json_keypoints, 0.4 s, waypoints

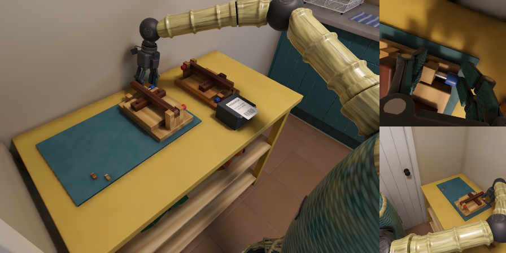R 929 -218 65, 3 19 -98, -12 -97 -20, 62. Base. Camera 278 367 670, 40 -58 -71, -80 -60 4
{"arm": {"points": [925.3, -241.0, 182.9, 933.5, -177.5, 73.4, 923.9, -257.8, 57.1]}, "base": [0.0, 0.0, 0.000]}

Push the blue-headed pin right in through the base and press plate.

{"arm": {"points": [924.9, -243.6, 181.7, 933.0, -182.2, 74.9, 926.3, -237.7, 58.4]}}
